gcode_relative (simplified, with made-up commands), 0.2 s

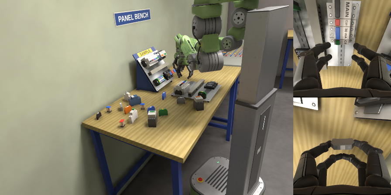R 624 -246 97, 0 0 -100, 90 44 0, 48, tips 18 -31 146, 18 34 146, -18 5 139, -18 -5 139. L 414 -46 120, 0 0 -100, 97 26 0, 57, tips 18 36 146, 18 -37 147, -18 -36 146, -18 36 147. Base. Camera -460 1042 614, 71 -56 -42, -66 -75 -10

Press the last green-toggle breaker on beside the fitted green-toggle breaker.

T1 G91 G1 X1.6 Y-1.5 Z-1.3 A0.1 B0.1 C0.0 S33.7
T2 G91 G1 X1.6 Y-2.0 Z-0.7 A0.1 B0.1 C0.0 S56.3
M100 (base) -11.6 15.9 -1.5
